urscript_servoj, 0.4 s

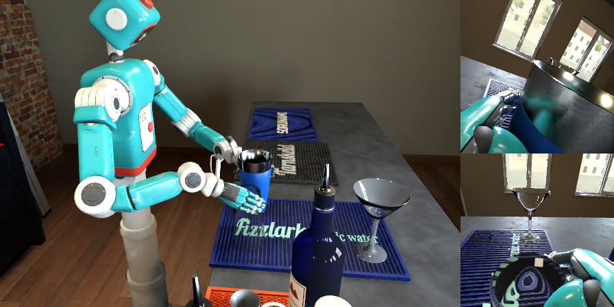R joints 6 42 -14 111 -149 44 -104, 382 -166 137, 38 65 -66, 87 -50 1, 63, tips 10 -13 79, 14 71 81, 2 73 81, -9 73 78, -19 70 67. L joints 27 26 -52 86 39 -2 81, 387 -21 130, 16 -97 -17, -99 -17 0, 63, tips 10 24 71, 14 -87 71, 3 -84 74, -8 -84 72, -19 -78 60. Torso joints 657. Camera 437 -895 595, -12 90 -42, 99 13 -2
servoj([0.0991, 0.7296, -0.2398, 1.9455, -2.6076, 0.7684, -1.8214]) # right
rq_move(0) # right
set_thumb([0.010, -0.013, 0.079]) # right
set_index([0.014, 0.071, 0.081]) # right
set_middle([0.002, 0.073, 0.081]) # right
set_ring([-0.009, 0.073, 0.078]) # right
set_little([-0.019, 0.070, 0.067]) # right
servoj([0.4638, 0.4622, -0.9151, 1.5014, 0.6815, -0.0302, 1.4209]) # left
rq_move(0) # left
set_thumb([0.010, 0.024, 0.071]) # left
set_index([0.014, -0.087, 0.071]) # left
set_middle([0.003, -0.084, 0.074]) # left
set_ring([-0.008, -0.084, 0.072]) # left
set_little([-0.019, -0.078, 0.060]) # left
set_torso([0.657])

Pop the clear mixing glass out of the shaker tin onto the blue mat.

servoj([0.0203, 0.8831, -0.1269, 2.0488, -2.4747, 0.7818, -1.7953]) # right
set_thumb([0.009, -0.019, 0.075]) # right
set_index([0.014, 0.081, 0.075]) # right
set_middle([0.002, 0.081, 0.076]) # right
set_ring([-0.009, 0.081, 0.074]) # right
set_little([-0.019, 0.077, 0.061]) # right
servoj([0.4871, 0.6392, -0.9692, 1.6006, 0.7473, 0.0186, 1.4741]) # left
set_thumb([0.011, 0.025, 0.070]) # left
set_index([0.013, -0.087, 0.070]) # left
set_middle([0.003, -0.087, 0.071]) # left
set_ring([-0.009, -0.088, 0.068]) # left
set_little([-0.021, -0.083, 0.054]) # left
